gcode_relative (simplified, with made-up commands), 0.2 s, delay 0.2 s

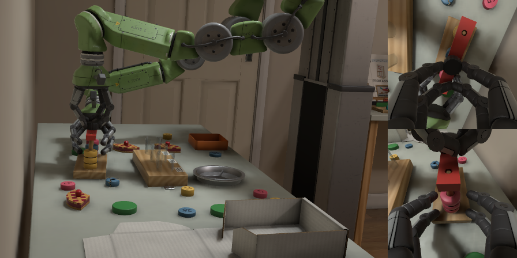R 595 -32 49, 15 84 -52, 98 -18 0, 48, tips 18 -32 146, 18 32 147, -18 32 146, -18 -32 146. L 607 17 129, 1 0 -100, 99 15 1, 24, tips 19 20 146, 18 -20 146, -18 -5 141, -18 5 141. Base. Camera 778 1387 418, -31 -93 -21, -95 30 7

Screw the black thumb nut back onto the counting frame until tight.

T1 G91 G1 X0.0 Y0.0 Z0.0 A0.0 B0.0 C0.0 S47.5
T2 G91 G1 X-2.1 Y0.8 Z-0.1 A0.2 B0.3 C-6.1 S8.9
